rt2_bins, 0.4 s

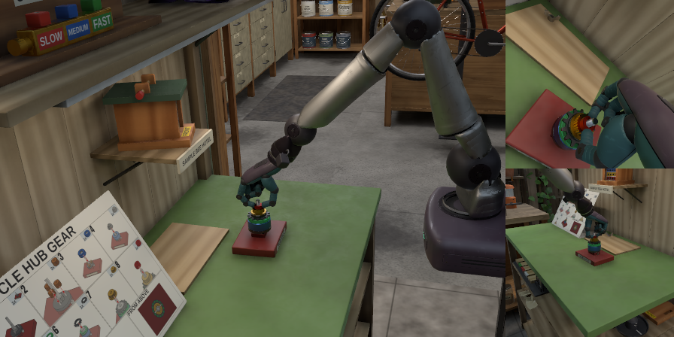R 564 53 96, 0 0 -100, 100 8 0, 8, tips 18 29 107, 18 60 108, 7 45 64, -10 42 57, -22 42 52. Base. Camera 157 1264 770, 30 -87 -40, -95 -29 -7

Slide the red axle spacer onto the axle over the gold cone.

0 128 128 128 128 128 128 242 128 127 129 128 129 129 128 128 128 128 128 128 128 128 128 128 128 128
